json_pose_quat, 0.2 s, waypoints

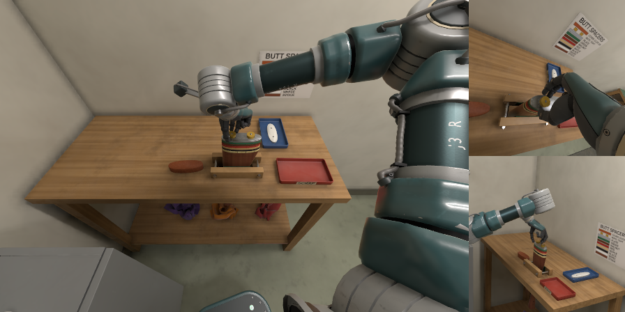R 539 -137 1001, 2 1 -100, 75 -66 1, 34, tips 15 22 124, 24 70 125, 6 71 126, -10 41 64, -21 39 57. Base. Head -18 48. Camera 137 -18 1366, 63 -21 -75, -30 -95 1
{"arm": {"position": [0.539, -0.137, 1.001], "rotation": [0.001, -0.910, -0.413, -0.011], "gripper": 0.034, "thumb": [0.015, 0.022, 0.124], "index": [0.024, 0.070, 0.125], "middle": [0.006, 0.071, 0.126], "ring": [-0.010, 0.041, 0.064], "little": [-0.021, 0.039, 0.057]}, "base": [0.000, 0.000, 0.000], "head": [-0.307, 0.838]}

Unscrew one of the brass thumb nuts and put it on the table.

{"arm": {"position": [0.539, -0.138, 1.000], "rotation": [0.005, -0.982, -0.189, -0.006], "gripper": 0.033, "ring": [-0.010, 0.041, 0.065], "little": [-0.021, 0.039, 0.059]}, "head": [-0.306, 0.837]}
